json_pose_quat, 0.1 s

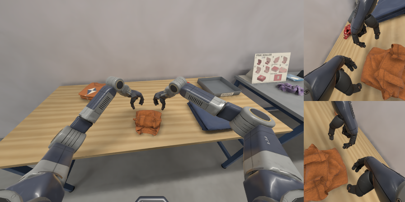R 620 -52 917, -3 -2 -100, 82 57 -3, 47, tips 15 16 124, 23 77 125, 6 78 125, -10 40 66, -21 39 59. L 627 98 917, -3 2 -100, -75 66 3, 47, tips 15 -16 124, 24 -78 125, 6 -78 125, -10 -40 66, -22 -39 60. Base. Head 0 40. Camera 120 0 1386, 76 0 -65, 0 -100 0
{"right": {"position": [0.620, -0.052, 0.917], "rotation": [0.008, -0.462, -0.887, 0.014], "gripper": 0.047, "thumb": [0.015, 0.016, 0.124], "index": [0.023, 0.077, 0.125], "middle": [0.006, 0.078, 0.125], "ring": [-0.010, 0.040, 0.066], "little": [-0.021, 0.039, 0.059]}, "left": {"position": [0.627, 0.098, 0.917], "rotation": [0.008, 0.415, -0.910, -0.013], "gripper": 0.047, "thumb": [0.015, -0.016, 0.124], "index": [0.024, -0.078, 0.125], "middle": [0.006, -0.078, 0.125], "ring": [-0.010, -0.040, 0.066], "little": [-0.022, -0.039, 0.060]}, "base": [0.000, 0.000, 0.000], "head": [-0.001, 0.701]}

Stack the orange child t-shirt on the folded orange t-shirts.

{"right": {"position": [0.627, -0.040, 0.905], "rotation": [0.012, -0.473, -0.881, 0.020], "thumb": [0.015, 0.015, 0.124], "ring": [-0.010, 0.040, 0.065], "little": [-0.021, 0.039, 0.060]}, "left": {"position": [0.635, 0.086, 0.905], "rotation": [0.010, 0.415, -0.909, -0.022], "little": [-0.021, -0.039, 0.060]}}
